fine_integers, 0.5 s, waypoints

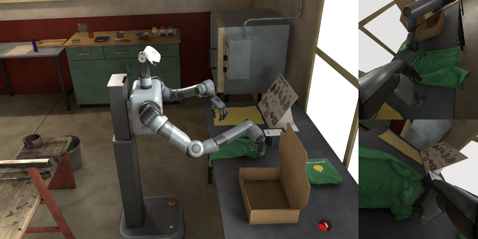R 693 -107 56, 6 5 -100, 45 89 7, 0, tips 16 33 124, 24 48 124, 6 50 125, -13 47 121. L 488 166 144, 0 0 -100, -70 71 0, 37, tips 17 -20 124, 26 -73 125, 6 -73 124, -15 -73 121. Base. Camera 246 -1768 1210, -1 88 -48, 100 -2 -4
69299,-10734,5559,7175,30079,1001,0,1621,3307,12404,2357,4820,12418,560,4961,12530,-1256,4706,12115,48845,16603,14435,11915,-29067,69,3683,1693,-1985,12358,2590,-7304,12487,560,-7331,12422,-1494,-7334,12129,0,0,0

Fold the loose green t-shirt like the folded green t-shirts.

69650,-6437,7062,5560,29718,-2028,0,2140,6998,10702,2169,2864,11460,560,3779,11888,-1219,4703,12115,48848,16610,14423,11913,-29066,73,3717,1694,-1995,12359,2601,-7380,12466,560,-7338,12418,-1478,-7308,12102,-25,0,1
